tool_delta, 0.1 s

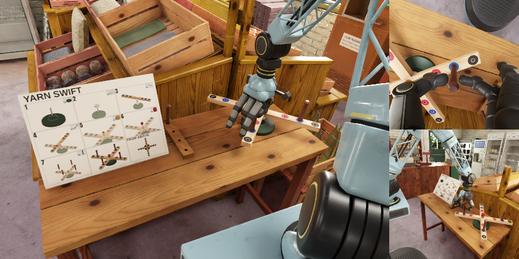R 255 565 804, 0 100 -1, -74 -1 -67, 21, tips 0 -24 158, 30 103 172, 0 20 159, -30 105 172. Base. Camera 705, 4 62 79, 100 -6 0

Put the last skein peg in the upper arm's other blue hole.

R500500486500500500506t500498500i500516490m500504501r500516489 B500500500
